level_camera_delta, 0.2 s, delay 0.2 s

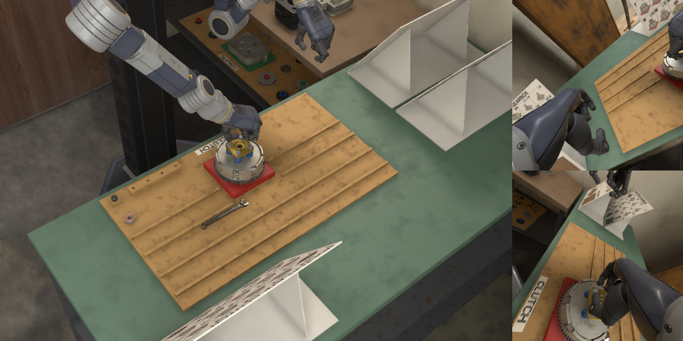R 6 1192 1116, 3 100 1, 92 -3 39, 6, tips 17 32 107, 18 62 108, 6 43 74, -10 41 62, -22 40 58. L 180 1101 1333, 0 100 0, -62 0 79, 24, tips 16 -20 106, 16 -74 108, 6 -44 74, -10 -40 66, -22 -39 59. Base. Camera 1303, 3 76 65, 100 -3 0

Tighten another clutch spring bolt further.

R499506500500500500501t500500500i500499500m500501501r500500503l500499501 L499500500500500500501t500500500i500500500m500500500r500500500l500500500 B500500500
